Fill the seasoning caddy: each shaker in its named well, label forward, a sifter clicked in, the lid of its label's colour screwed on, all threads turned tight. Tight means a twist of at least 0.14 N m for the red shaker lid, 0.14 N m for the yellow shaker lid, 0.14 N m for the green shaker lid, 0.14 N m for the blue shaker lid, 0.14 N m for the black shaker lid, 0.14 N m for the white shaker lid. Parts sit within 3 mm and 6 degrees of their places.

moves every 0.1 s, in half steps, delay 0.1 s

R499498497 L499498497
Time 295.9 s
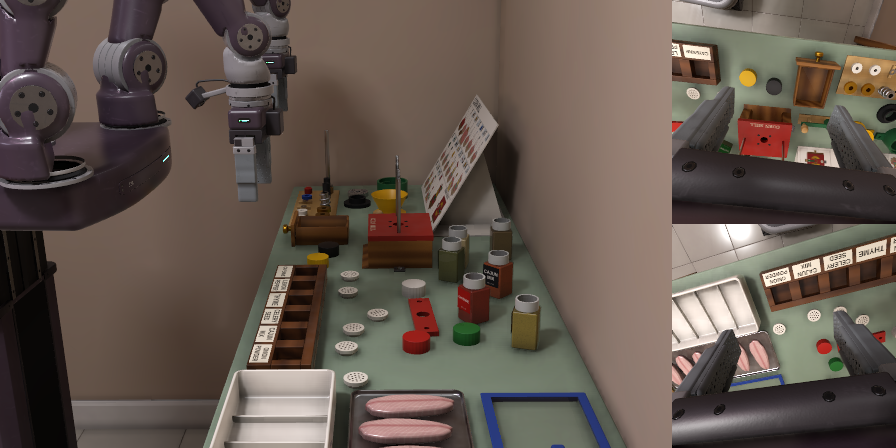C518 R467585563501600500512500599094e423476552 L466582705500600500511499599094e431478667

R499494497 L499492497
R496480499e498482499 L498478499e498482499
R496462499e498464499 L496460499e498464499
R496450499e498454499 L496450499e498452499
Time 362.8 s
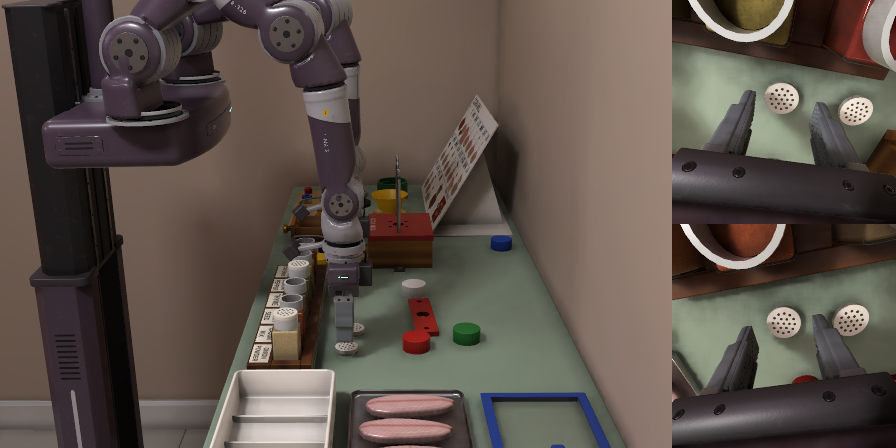C518 R500653575500600500504500600056e482528578 L502653638500600500505500600056e492526643

R500530500 L501528498
R499522502501500498500 L498522499
R497512501501500498471 L497512501498502499471
R497504501 L497504501
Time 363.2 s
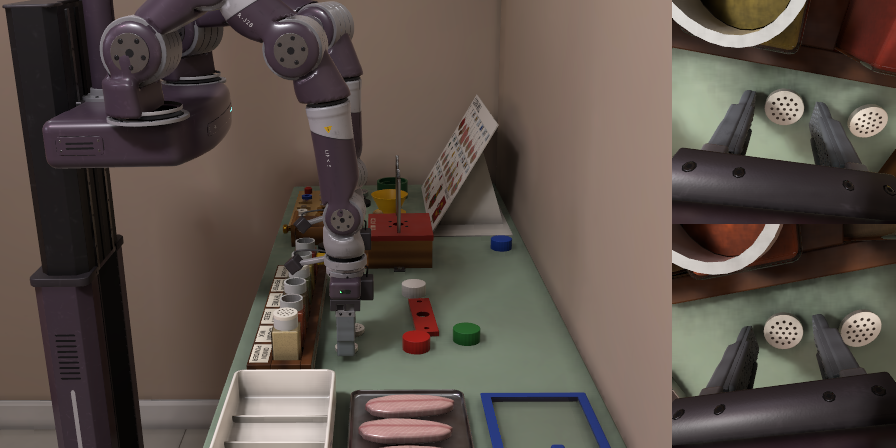C518 R501658575500600500504500600053e483534578 L502659637500600500505500600053e493532642

hold
L499500502500500500500
hold
hold
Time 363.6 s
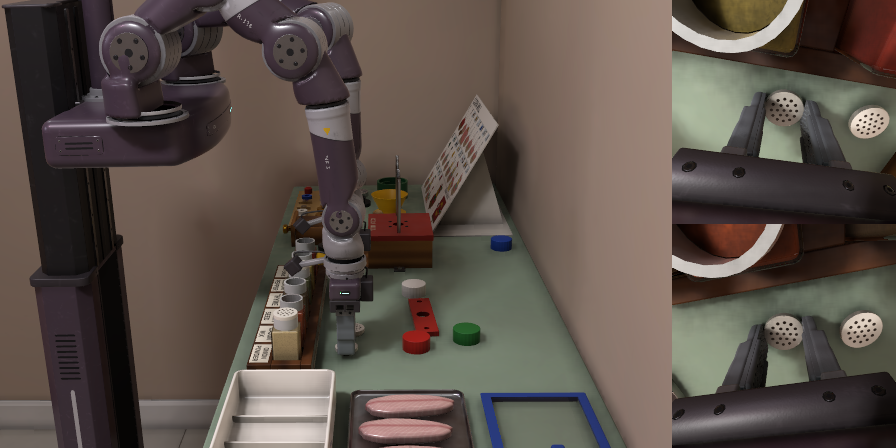C518 R501659575500600500504500600037e483534578 L502659637500600500505500600037e493533642

R497478501 L497478501
R497454501 L497454501
R497432501 L499432502
R493424502 L497424501
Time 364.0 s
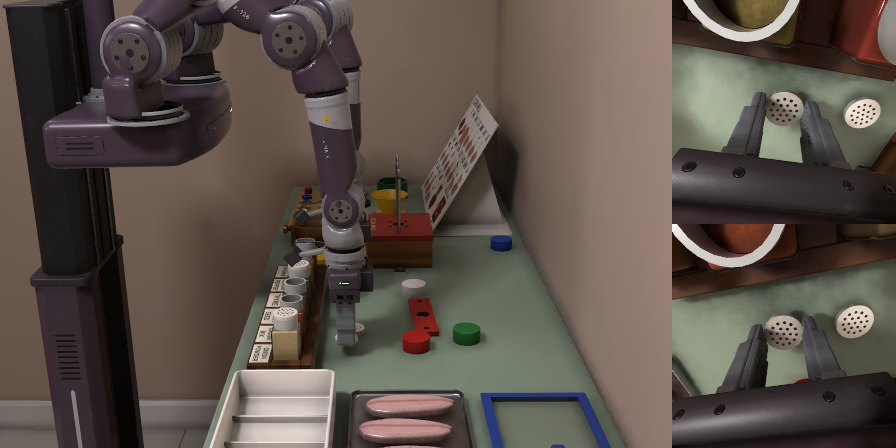C518 R501653575500600500504500600037e482530578 L502653637500600500505500600037e492528642

R484418502 L492418499
R473418502499502502500 L480418496
R458424503 L459424490
R445434504499502502500 L436438483500498500500
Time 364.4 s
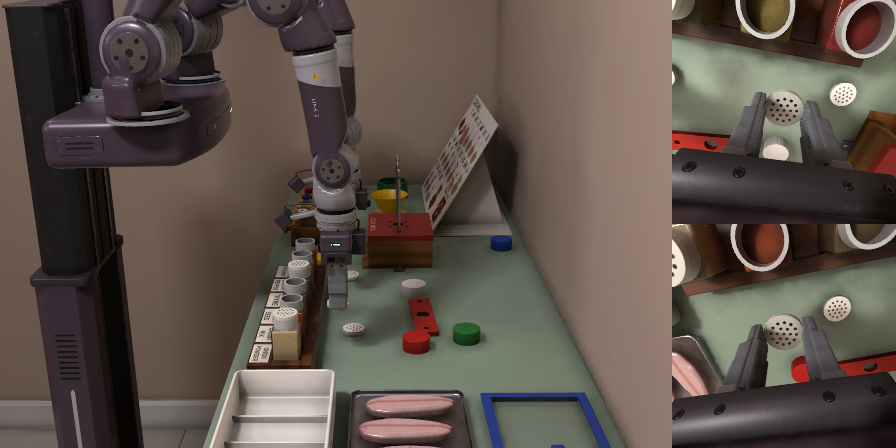C518 R497636575501600500505500600037e478514578 L500636636501600500505500600037e489512643

R436452505500504500500e452452502 L420456479
R434468504 L417474480502498501500
R439484502501502503500 L436488483
R450496502501502503500 L459498488
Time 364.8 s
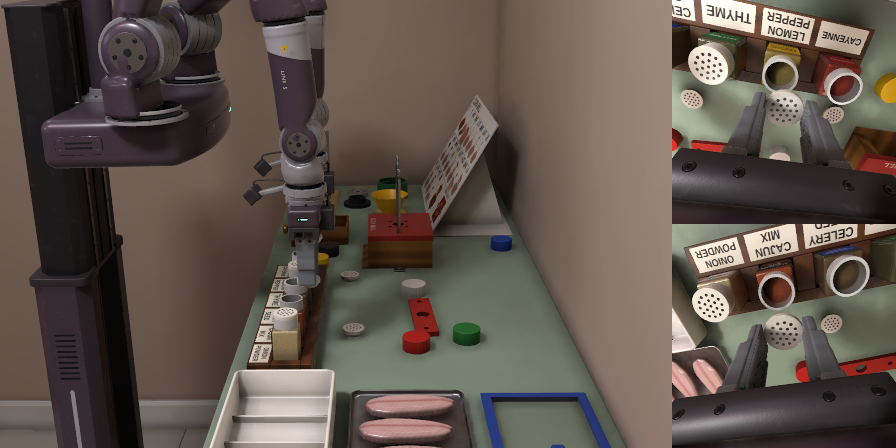C518 R484627576501600500506500600037e469503579 L484628632501600500504500600037e480502637

R466504504 L483502495
R479504505 L494500500
R490502503 Le479502522
Le479504520
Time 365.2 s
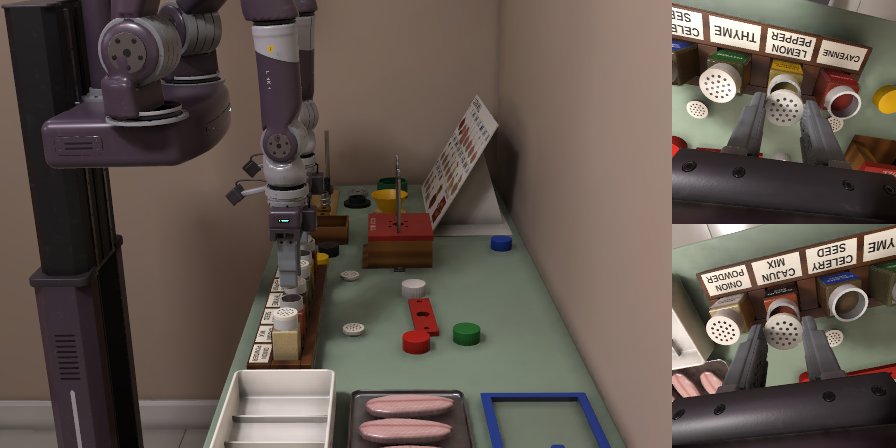C518 R478628576500600500507500600037e466502578 L480628631500600500504500600037e476502634

Le481504520
Le481504520
Le479504520
Le479504520
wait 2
R499510502e522508498 L499510504
R502522501e543518494 L499522504e504512500
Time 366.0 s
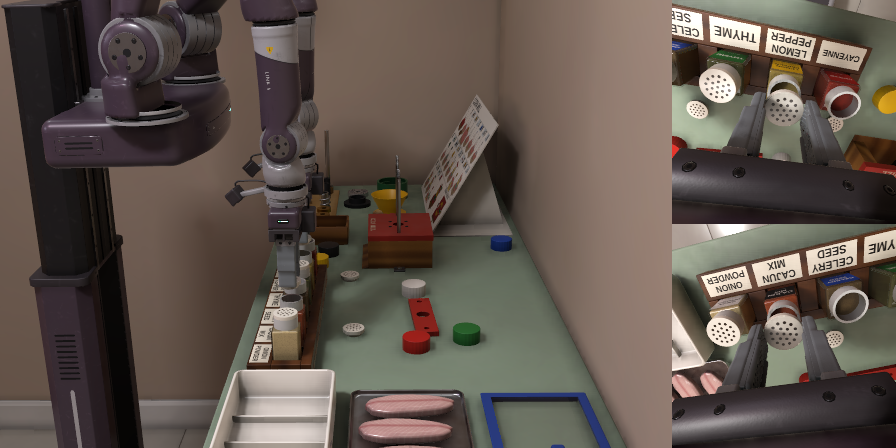C518 R478628576500600500507500600037e466502578 L480628631500600500504500600037e476502634

R503524499e542522493 L499526502e503526497
R502522501e526520495 L500522500e506522496
R497516501e516518498 L497516501
R497514503 L497514501
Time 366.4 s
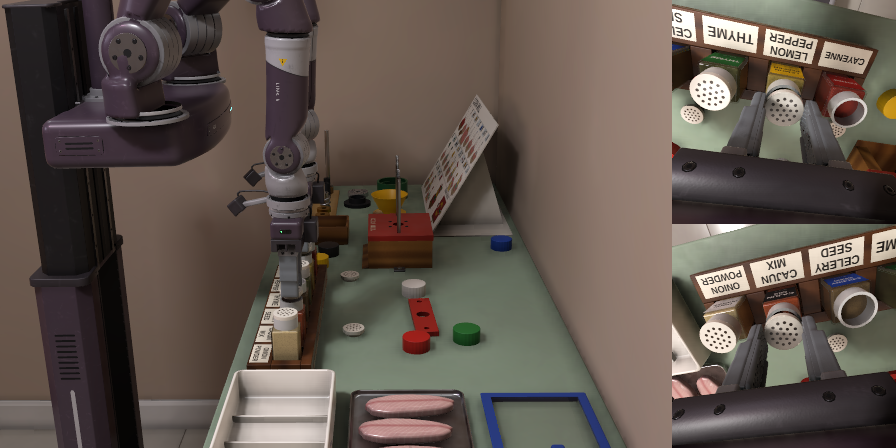C518 R479633576499600500507500600037e473506577 L481633631500600500504500600037e477507633

R497514503 L497514501
R499514502 L499516502
R497520501 L499522502
R497522501500500500500 L499524502
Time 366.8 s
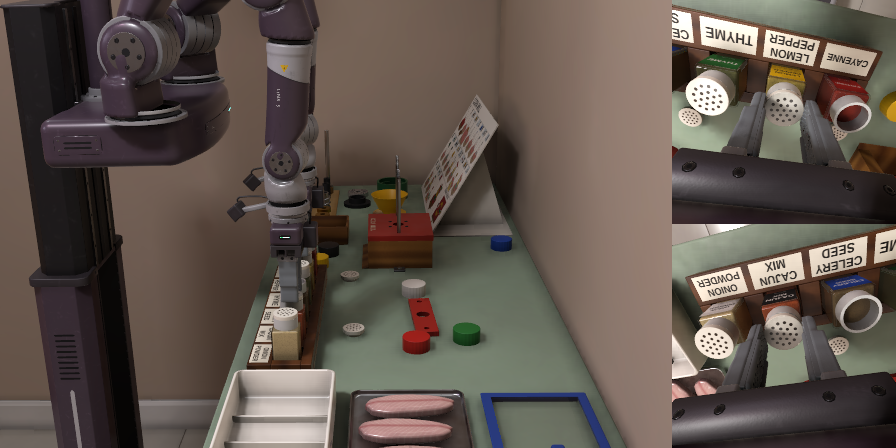C518 R478635576500600500507500600037e475508577 L480635631501600500504500600037e478508633

R497514501 L499514502
R499504502 L499506502
R499500502 L499502502
R499498502 L499500502
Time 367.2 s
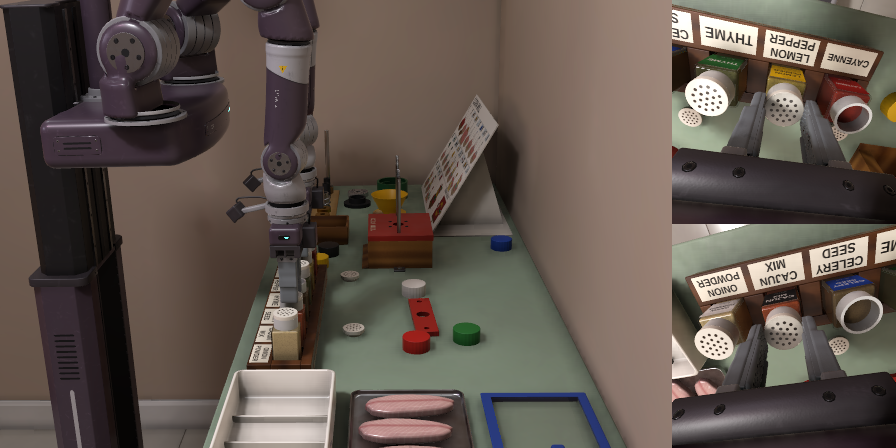C518 R478635576500600500507500600037e475508577 L480635631501600500504500600037e478509633

R497496501e510498497 L499496504e499502502
R497494501e512496498 L499494504
Re504496500
R499496502 L497498501
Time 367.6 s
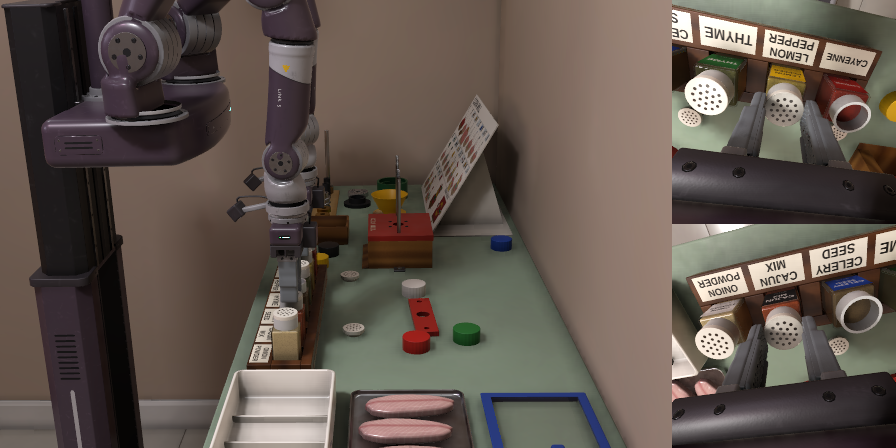C518 R478635576500600500507500600037e476508577 L481635631500600500504500600037e478508633

hold
hold
hold
R497502501 L499502502
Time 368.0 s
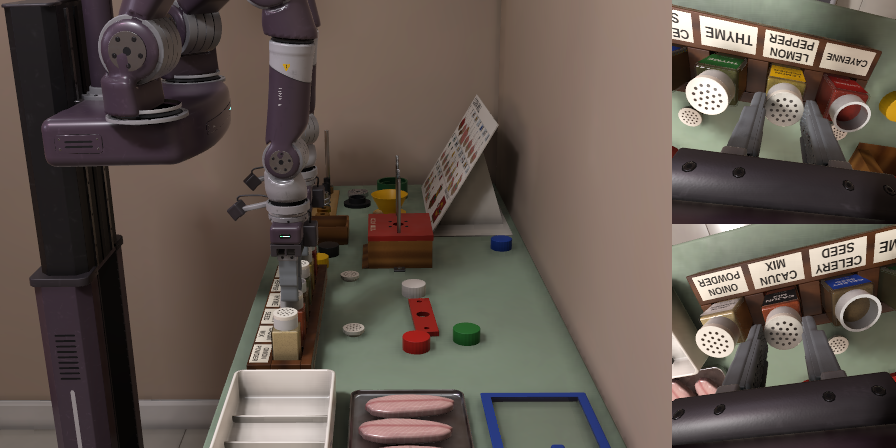C518 R479634576500600500507500600037e476508577 L480635631500600500504500600037e477508633

R497504501500500500513 L497504501500500500513
R497504501 L497504501
hold
hold
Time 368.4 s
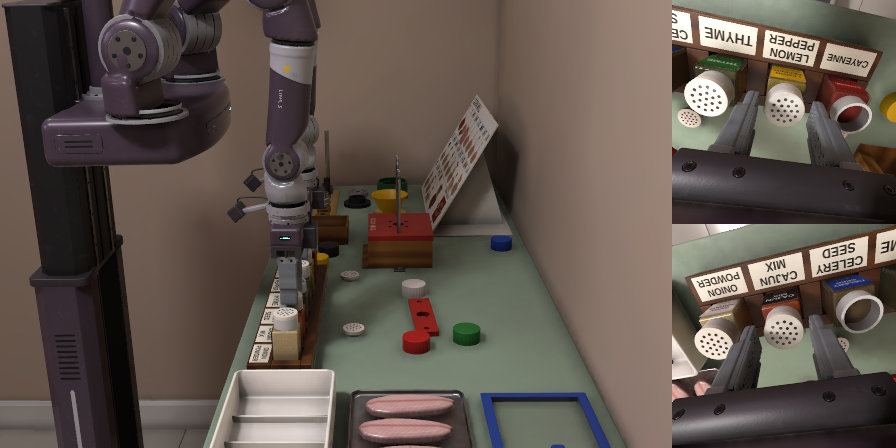C518 R478635576500600500507500600050e476508577 L480635631500600500504500600050e478509633

R499496502 L499494502
R499482502 L500474504
R499468502 L502454507
R504466506 L509456514
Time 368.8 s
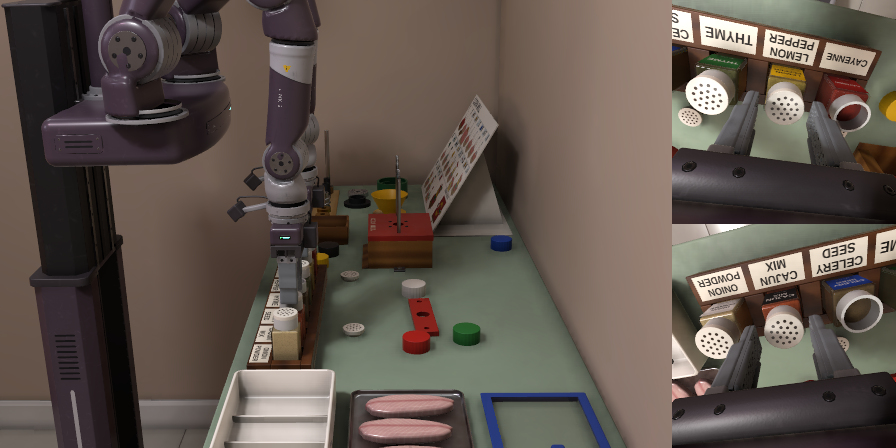C518 R479634576500600500507500600050e476507577 L481633631500600500504500600050e477507633

R514474514500498500506 L518472526500500500506
R529488524500494500500 L531494540
R545500533500490500500 L540510552500502500500
R559516541500488500500 L545526561
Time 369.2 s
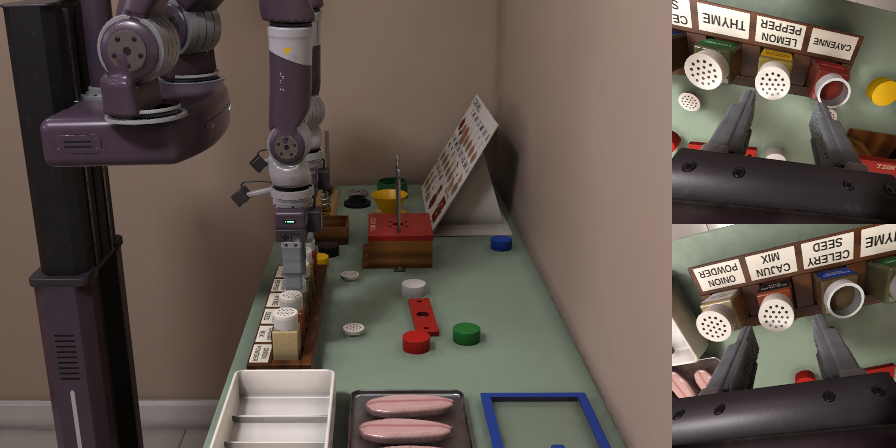C518 R482629578500600500505500600056e475502579 L484627636500600500504500600056e480501639

R566530545500488500500 L548540564500504500500
R565544547500488500500 L548552564
R563556547500486500500 L547560561
R552562538501488498500 L541564555500502500500
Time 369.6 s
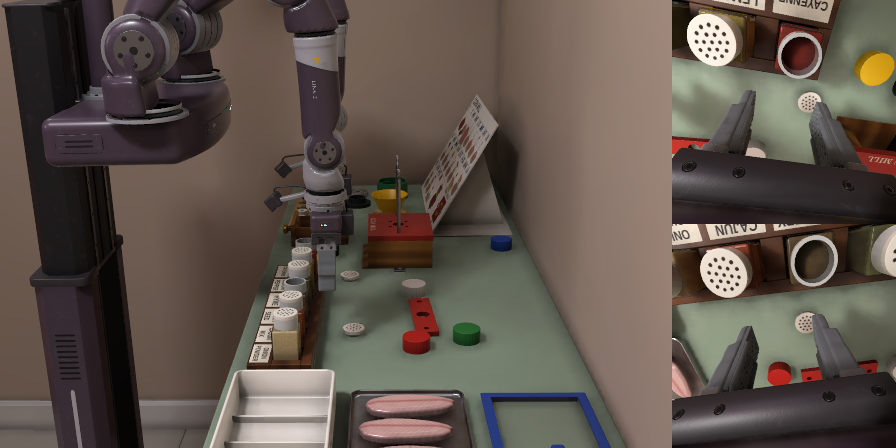C518 R495635587499600500497500600056e481509587 L495635649500600500506500600056e490509651

R536564527501492498500 L533564547
R519558516 L522558532499502497500
R506546507 L512546518
R499526502 L506526507
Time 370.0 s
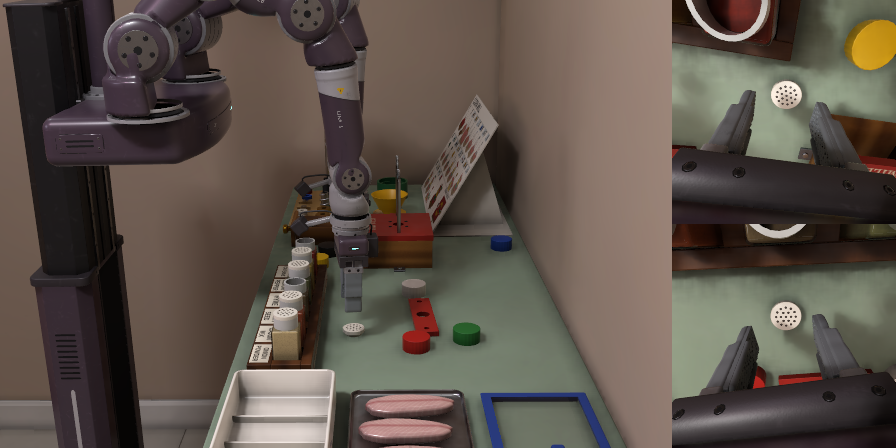C518 R504648594499600500490500600056e487523592 L502648659499600500507500600056e497522660

R498508499
R498500499
hold
hold
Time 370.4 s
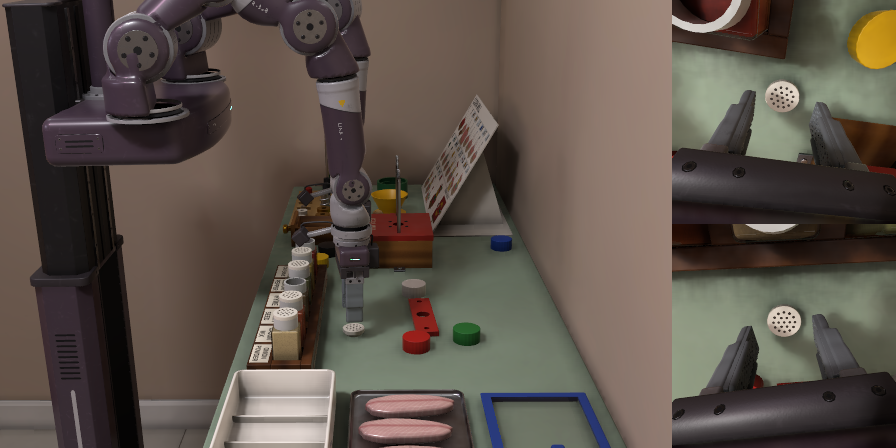C518 R504651594500600500490500600056e487526593 L503652660500600500507500600056e498525661

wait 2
L498500499
hold
R498500499
L498498499
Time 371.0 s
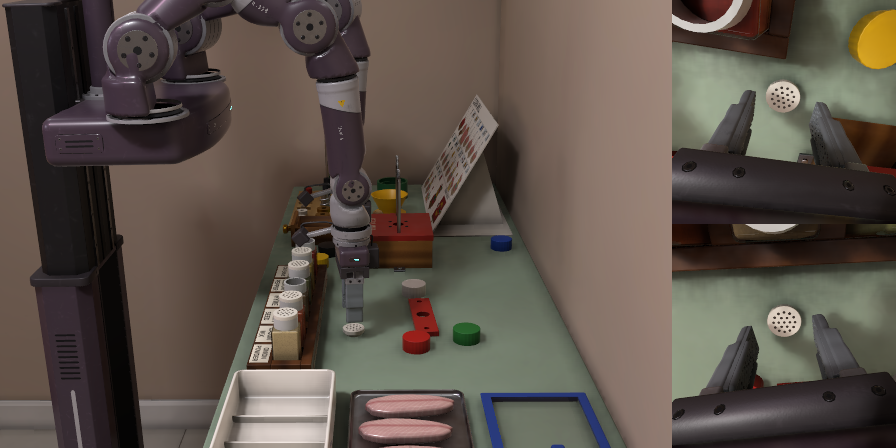C518 R504651594500600500491500600056e487526592 L503652660500600500507500600056e498525661

R498498499
R498504499 L498504499
R500514500 L498514499
R502526501 L498524499
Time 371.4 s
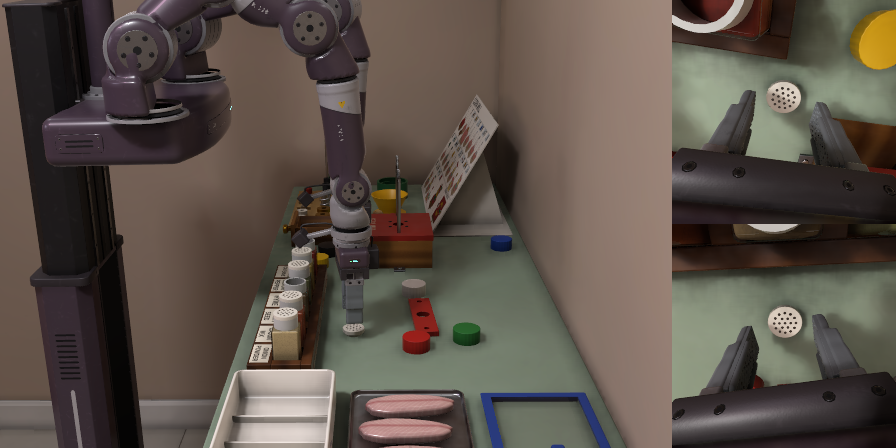C518 R504652594500600500491500600056e487527592 L503653660500600500507500600056e498526661

R499530502 L500530500
R497528501 L500526500
R497518501 L498518499
R498508499501500498471 L496508500500500500471
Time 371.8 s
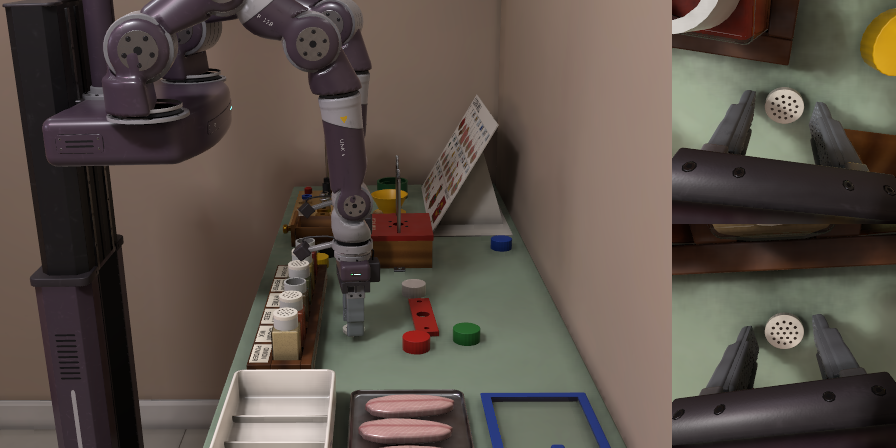C518 R504658594499600500491500600056e488533592 L504658659500600500507500600056e498531661

hold
hold
hold
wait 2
R499472502 L500474500
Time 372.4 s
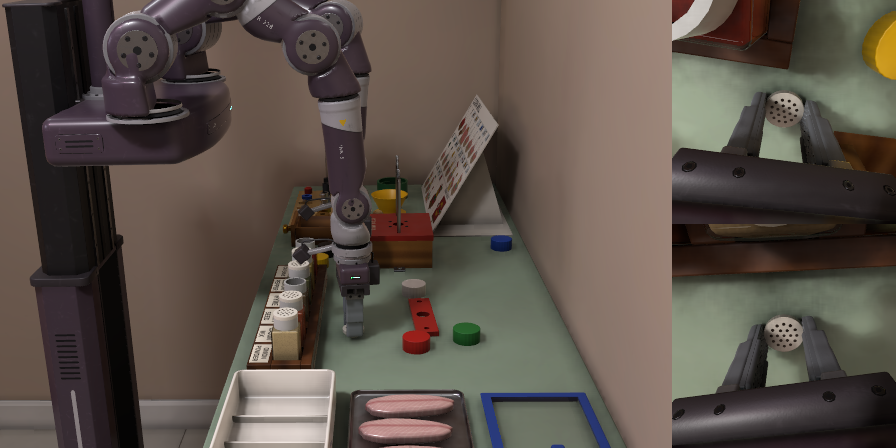C518 R504659594500600500491500600037e488534592 L503659659500600500507500600037e498533661

R499446502 L498446499
R496426500 L496426499
R489416500 L490418498
R476412501 L478412491502498501500
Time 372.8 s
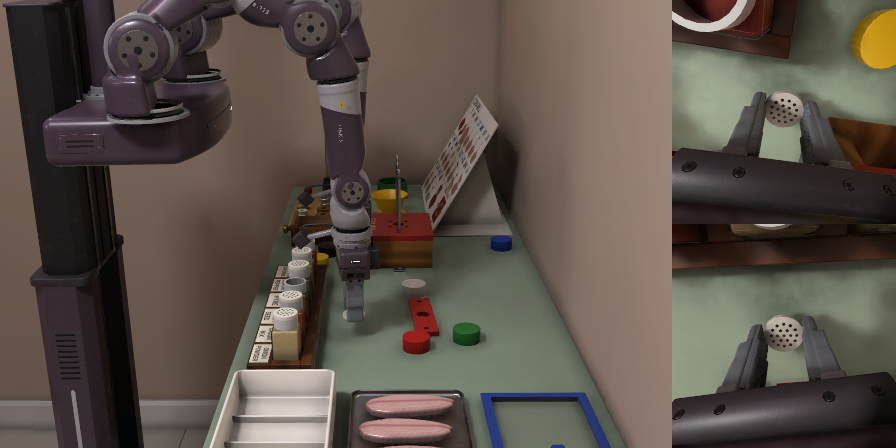C518 R504650594501600500490500600037e487525592 L503650659500600500507500600037e498523661

R456414502499502502500 L461414485502496501500
R433426501499504502500 L441426475500496500500
R416440501499504502500 L424440468500494500500
R413462502499504502500e449460504 L423462465499494502500
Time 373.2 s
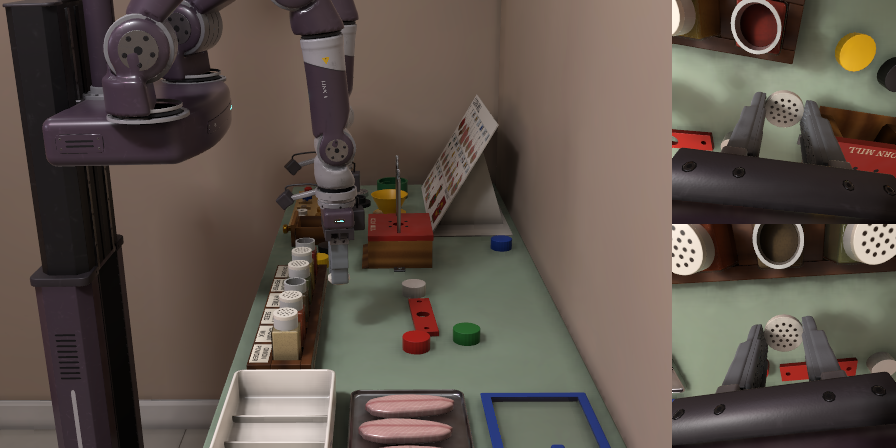C518 R496633594501600500492500600037e481507592 L496633656501600500505500600037e491506657

R422480501499504502500e445480502 L432480471499494502500e478486474
R444496501e461496502 L450494480
R467502502500502500500 L468502487
R482504502e487506501 Le496506488
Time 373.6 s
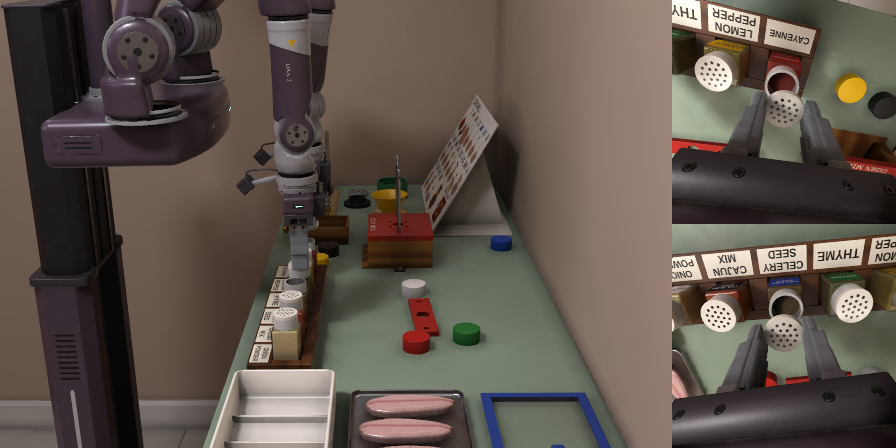C518 R481628594500600500494500600037e471502593 L483628650501600500501500600037e484501649

hold
L497500501
hold
R497500501 L497500501
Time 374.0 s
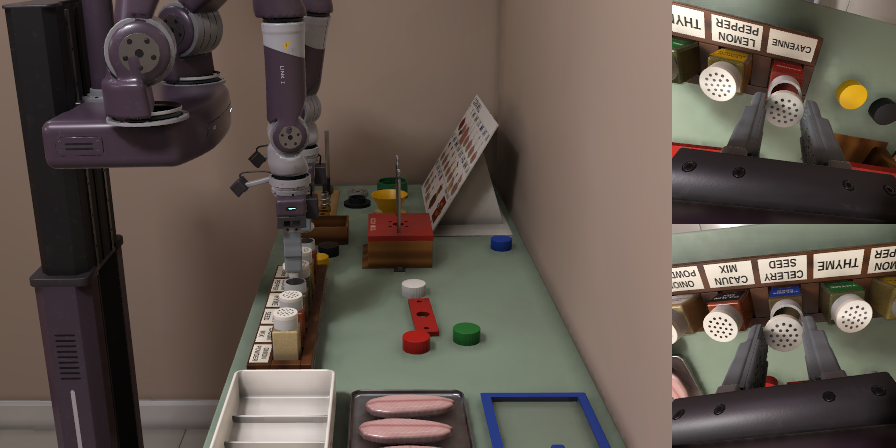C518 R479628594500600500495500600037e469502593 L481629649500600500501500600037e484502647

R499512504 L499512502
R502522505 L499524502
R500526504 L499526502
R499522502 L499522502
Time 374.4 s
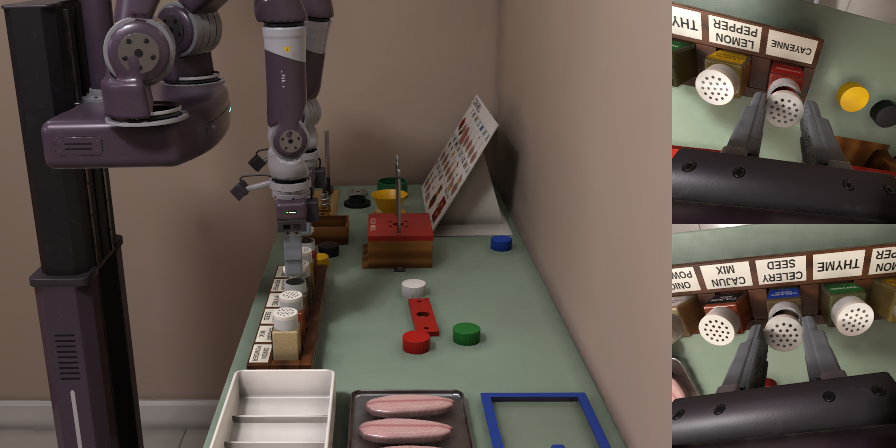C518 R479631595500600500495500600037e470505594 L481631649500600500502500600037e485505647

R497518501 L500518500
R497514501 L497514501
R497514501 L496514500
R498516499 L497516501
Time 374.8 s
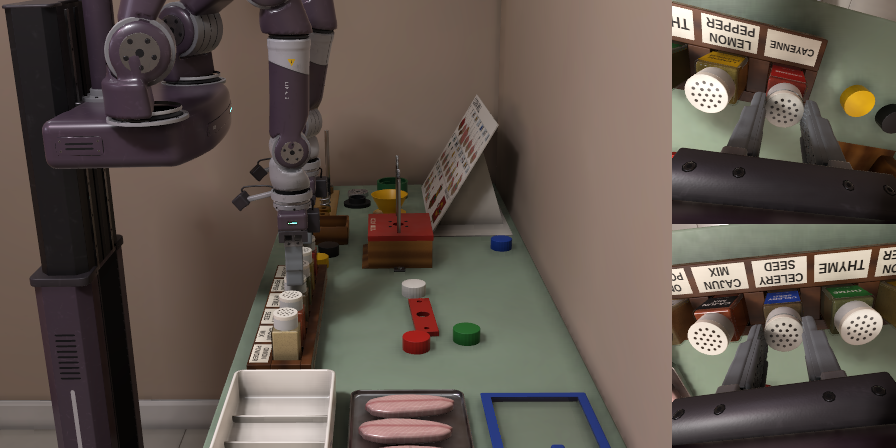C518 R479635595500600500495500600037e472509594 L481635649500600500502500600037e486509646

R498520499 L497522501
R500522500 L497522501
R498514499 L497514501
R498504499 L497506501
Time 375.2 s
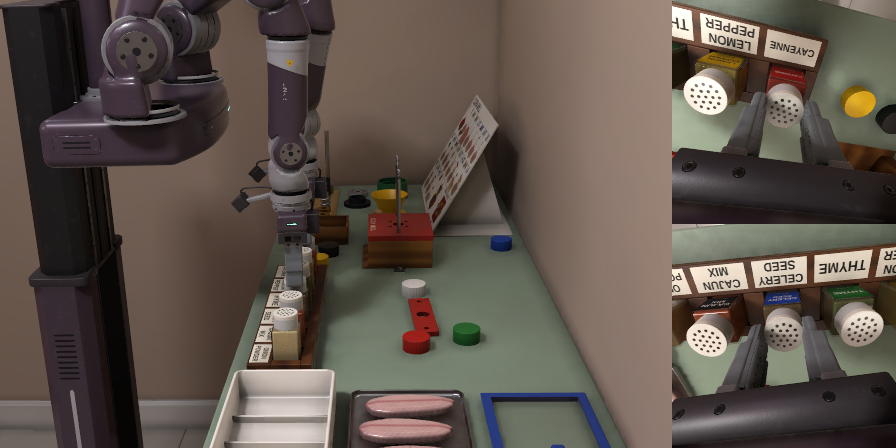C518 R479636595501600500495500600037e472509594 L481636649501600499502500600037e487509646

R498500499 L499502502
R498498499 L497500501
R497496501 L498498499
R497494501 L497496501
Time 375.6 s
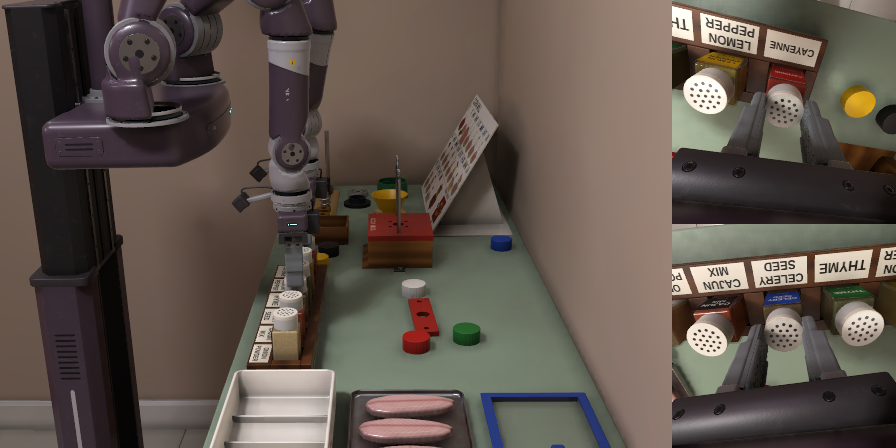C518 R479636595500600500495500600037e472509594 L481636649500600499502501600037e486509646

L497494501
hold
hold
hold
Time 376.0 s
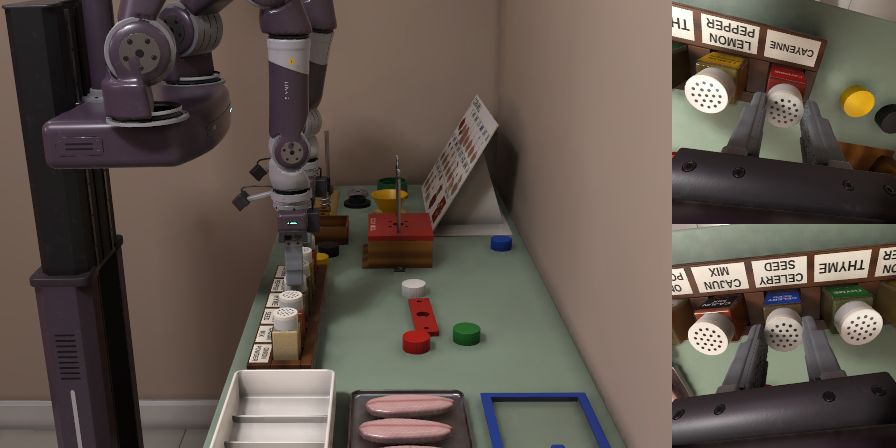C518 R479635595500600500495500600037e472509594 L481635649500600500502500600037e486509646

R500502500 L498502499
R500504500500500500513 L498506499500500500513
R497504501
R497500501
hold
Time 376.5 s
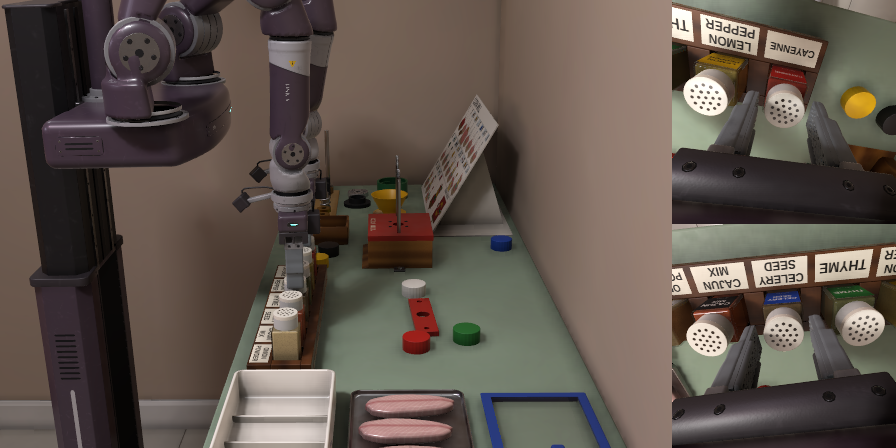C518 R479636595500600500495500600050e472509594 L481636649500600500502500600050e486509646

R497496501e508496501 L499496502e499500502
R497482501 L499478502
R501466503 L499460502500498500500
R506464507500494500500 L499458508500496500500
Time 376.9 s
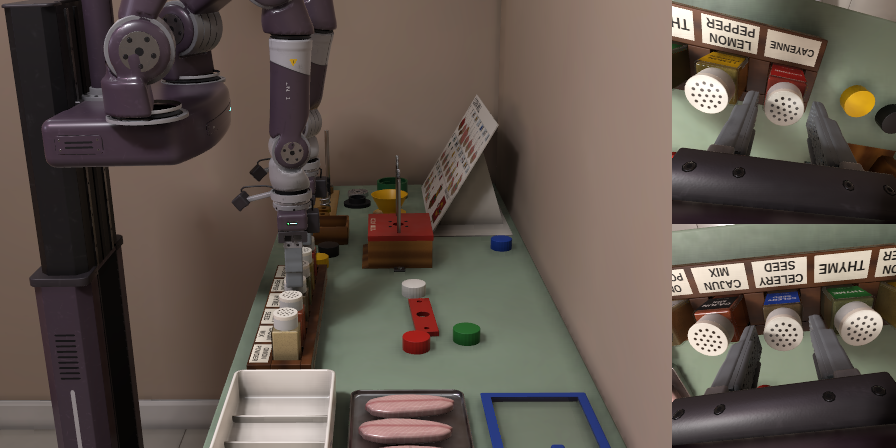C518 R479634595500600500495500600050e473508594 L482634649500600500502500600050e486508647

R516472515500484500500 L499468519500492500514
R536486529500470500500 L504484538500484500500
R557498542500456500514 L508500555500476500500
R573510555499442502500 L513516572502470501500
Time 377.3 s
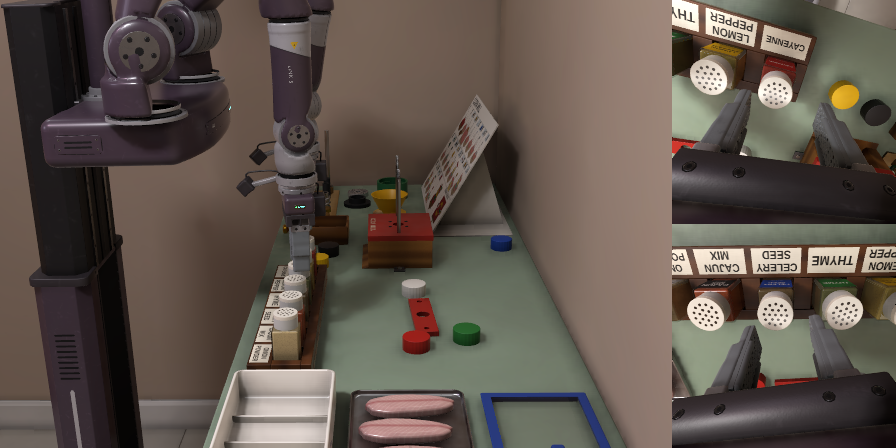C518 R483629598501600500484500599050e472503596 L482628653500600499495501600064e486501652

R584518565500432500500 L513530582502464501500
R589526570500428500500 L510546584500464500500
R589532570502426501500 L510556579501466498500
R589538570503426499500 L507562563503472499500
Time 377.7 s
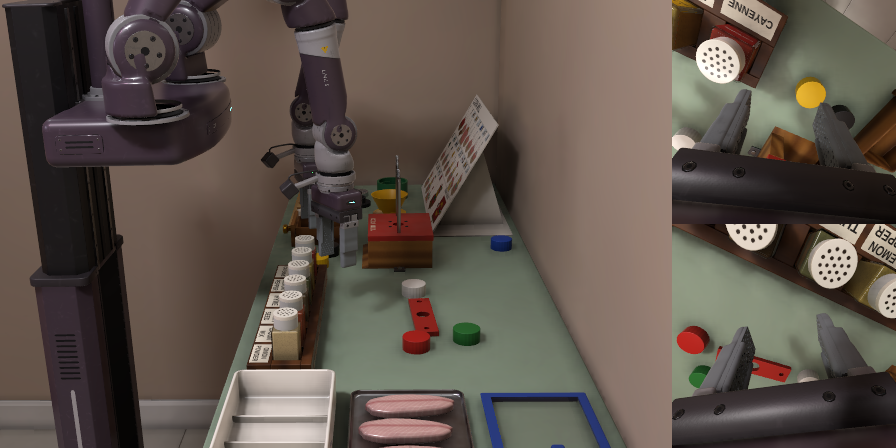C518 R500632611500600499441500581064e479509605 L485634669500600499472501596064e493507668

R589540568503428499500 L506564545503478499500
R590540566503428499500 L501558524
R588542565503428499500 L500548511501494498500
R578540559503436497500 L499528502
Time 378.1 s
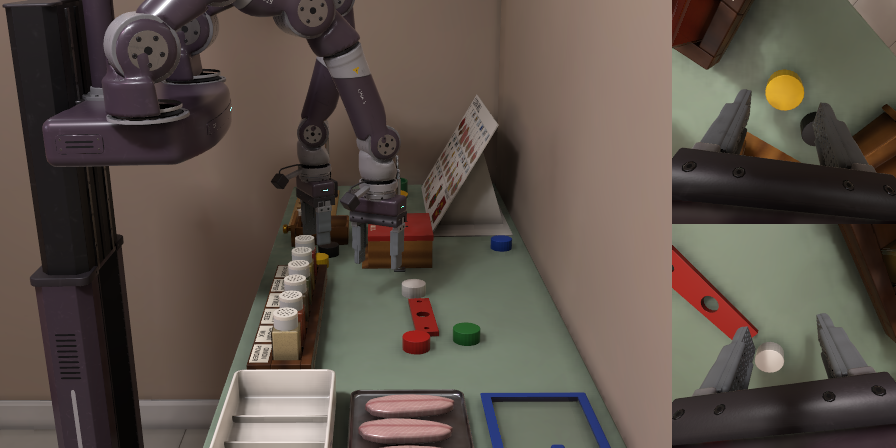C518 R519641625499600499408499540064e486524612 L486647680500600500457500590064e497521679

R564536549501448496500
R545530533501464496500
R527524519501476498500 L496498499
R512514509
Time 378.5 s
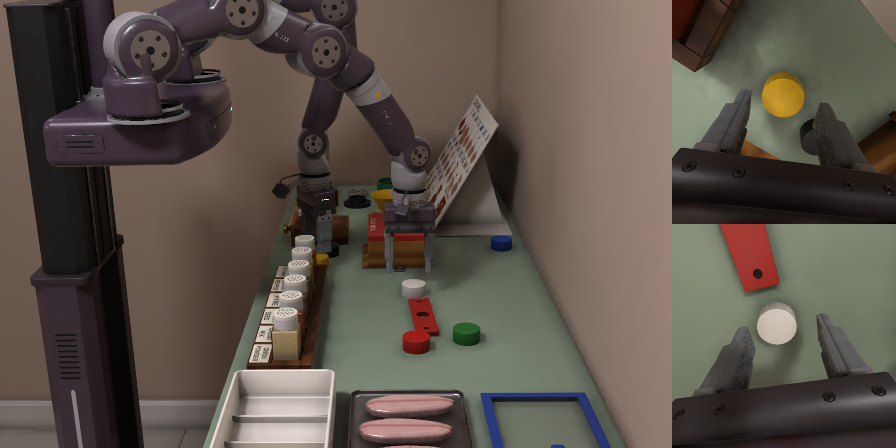C518 R533648636499600499400499502064e489541617 L486651680500600500456500590064e498525680

hold
hold
hold
hold
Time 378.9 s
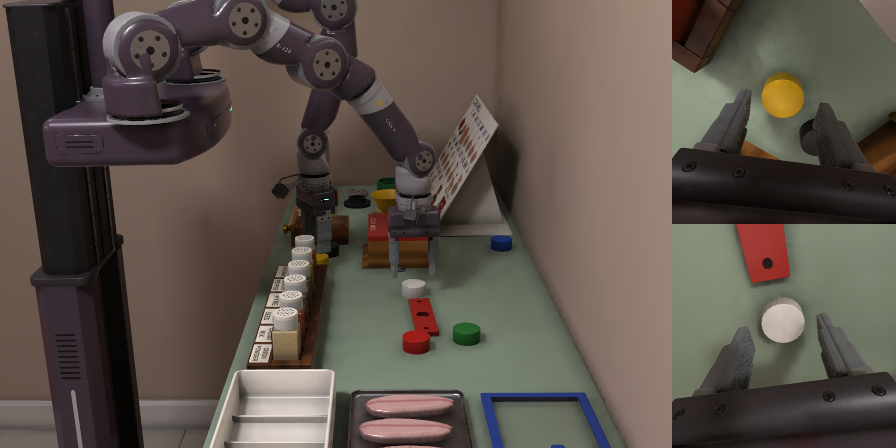C518 R534650637500600499400500497064e489544617 L486651680500600500456500590064e498525680

hold
R499498497
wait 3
R499512497 L499512497
R498526499 L499528497
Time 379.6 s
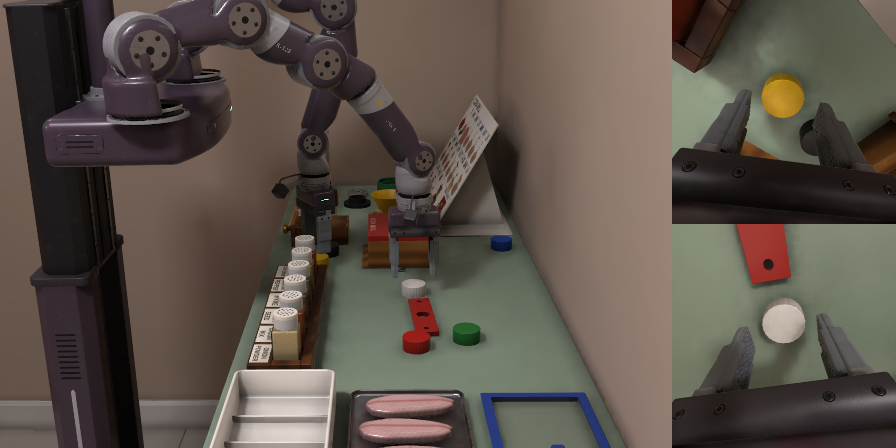C518 R535650637500600499400500497064e490544617 L486651680500600500456500590064e498525680

R498538499 L501540498
R498538499 L499540497
R498530499 L498530499
R498516499503500499476 L498516499500500500476
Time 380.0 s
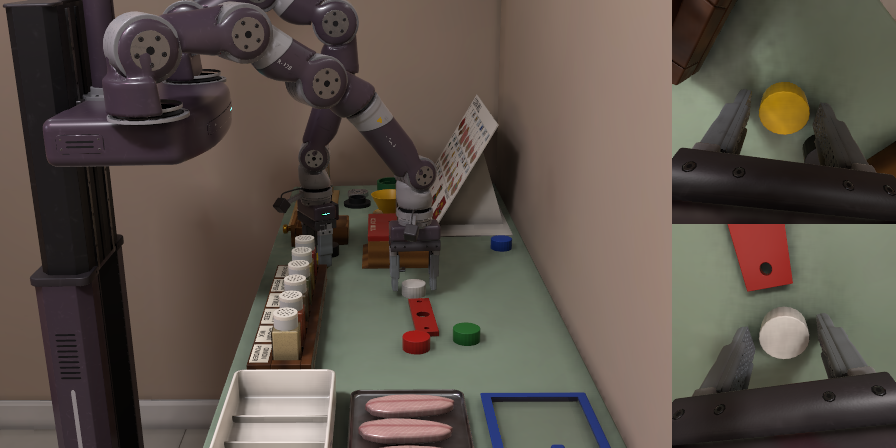C518 R535658637500600499400500497064e489552617 L486659680500600500456500590064e498532680

R496506499 L498506499
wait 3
R499500497500500500492 L498500499500500500492
hold
hold
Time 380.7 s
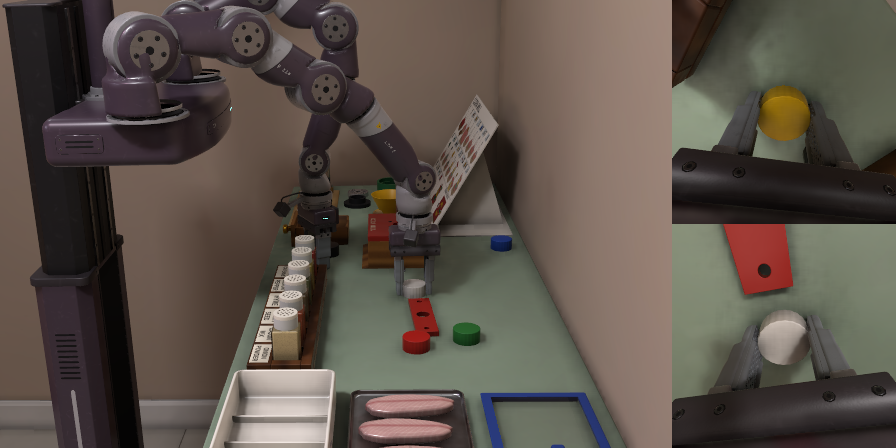C518 R535660637500600500400500497046e489554616 L486660680500600500456500590046e498535680

hold
R498482499500500500490 L499478497500500500490
R497462497 L499456497
R491444490500496500500 L497436497500498500500
R479440477500494500500 L495428491500494500500
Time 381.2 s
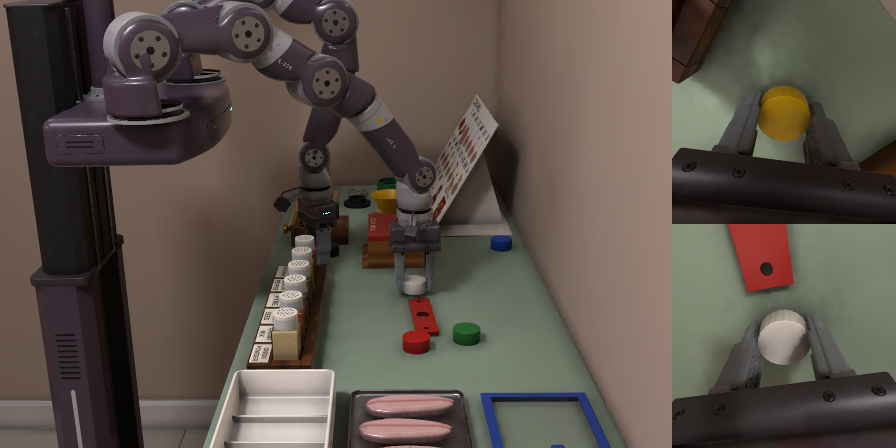C518 R535656637500600500400500497046e489550617 L487656680500600500456500590046e498530680

R462438455500488500500 L494420478500478500500
R447440434500484500500 L490418460502460501500
R431446413499478502500 L487420435502438501500
R419454399499474502500 L484428416500422500500
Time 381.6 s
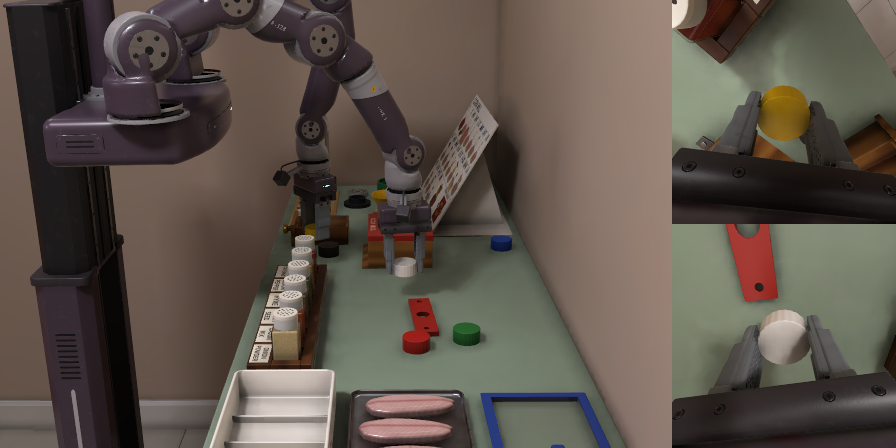C518 R528644629501600501401501489046e489531613 L486640676501600500443500582046e495514674

R414458391499472502500 L482440405500408500500
R412462390497472501500 L481452400500402500500
R412466392497472501500 L480468399500400500500
R413470394499474502500 L481478402498402499500
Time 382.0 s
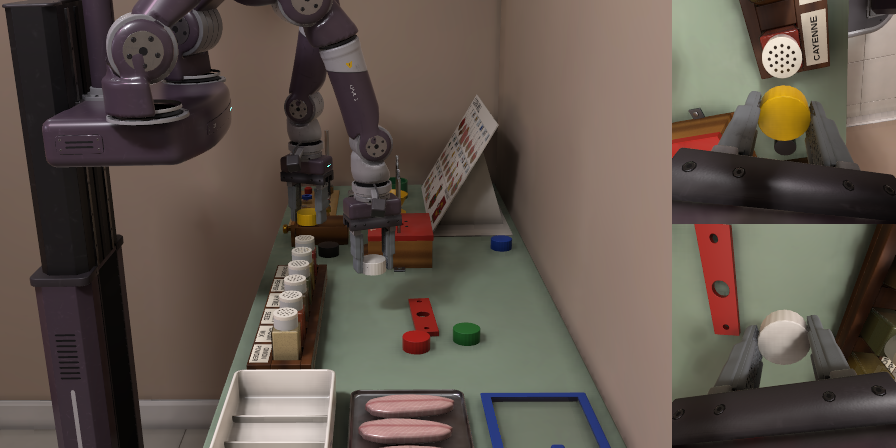C518 R512636607501600501404501471046e484515601 L483628657501600501405500533046e486501654

R413472393499474502500 L485486412498412499500
R412474392497472501500 L486492426498426499500
R413476394497472501500e454470420 L490498449498448499500
R416478398499472502500e451474416 L494500467498468499500
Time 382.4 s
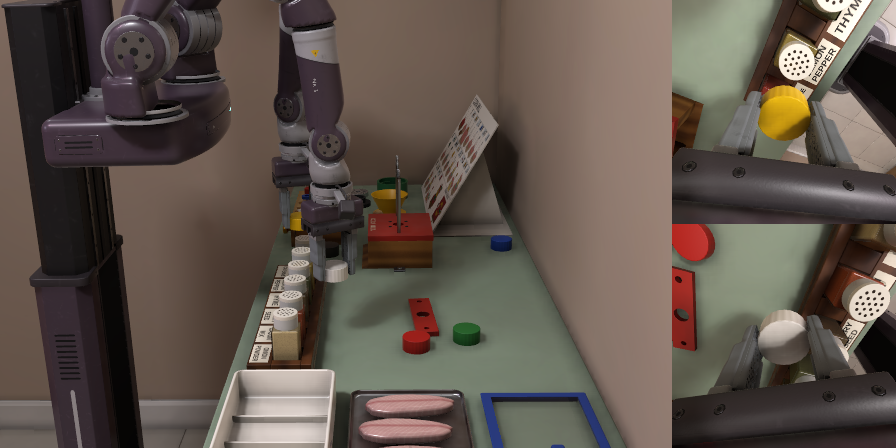C518 R494630585501600501412501453046e478505585 L480625639500600501404501471046e476498640

R424480410499476502500 L497498486499484502500
R437480426499480502500 Le511500489
R458484449500486500500 L499500502
R476486467500490500500 Le513498488
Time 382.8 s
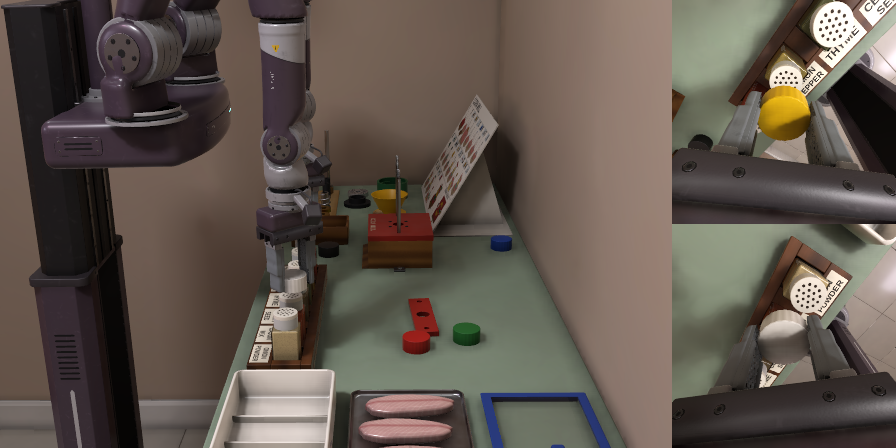C518 R478626565500600500421500438046e470500568 L479625634500600500410500457046e474498638

R489490485 Le514498486
Le514496486
Le514498486
Le514498486
